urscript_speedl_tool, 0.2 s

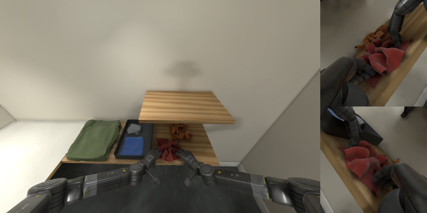R 133 705 367, -19 93 33, -46 -38 81, 73, tips 15 3 125, 21 91 125, 4 91 125, -13 91 122, -28 93 108. L -19 703 370, 19 93 33, -46 38 -80, 74, tips 15 -2 124, 21 -91 125, 4 -92 125, -13 -92 122, -28 -93 108. Base. Head 0 35. Camera 708, 0 58 81, 100 0 0

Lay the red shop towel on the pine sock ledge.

speedl(in_tool([0.000, 0.000, 0.000, 0.00, 0.00, 0.00]), a=5) # right
rq_move(60) # right
set_thumb([0.000, 0.000, 0.000]) # right
set_index([0.000, 0.000, 0.000]) # right
set_middle([0.000, 0.000, 0.000]) # right
set_ring([0.000, 0.000, 0.000]) # right
set_little([0.000, 0.000, 0.000]) # right
speedl(in_tool([0.001, 0.005, 0.010, 0.00, 0.00, 0.00]), a=5) # left
rq_move(59) # left
set_thumb([0.000, 0.000, 0.000]) # left
set_index([0.000, 0.000, 0.000]) # left
set_middle([0.000, 0.000, 0.000]) # left
set_ring([0.000, 0.000, 0.000]) # left
set_little([0.000, 0.000, 0.000]) # left
set_base([0.000, 0.000, 0.00])
set_head([0.00, 0.00])
